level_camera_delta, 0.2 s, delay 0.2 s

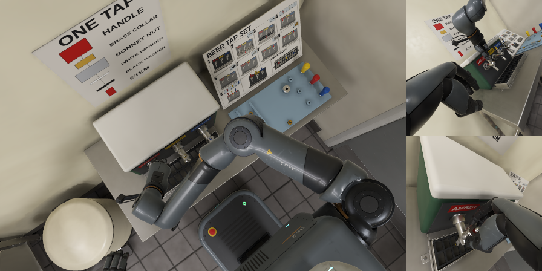R -151 1119 83, -1 100 0, 21 0 98, 23, tips 17 25 124, 25 64 124, 6 65 124, -13 42 57. L -260 1131 -200, 6 84 53, -6 54 -84, 22, tips 17 -27 123, 25 -66 124, 6 -66 125, -14 -66 121. Base. Camera 2107, 0 98 19, 100 0 0

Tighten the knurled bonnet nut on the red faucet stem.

R501499499500490499505t500498500i500504500m500503500r500500500 L501500500500500500501t500501500i500500500m500500500r500500500 B500500499
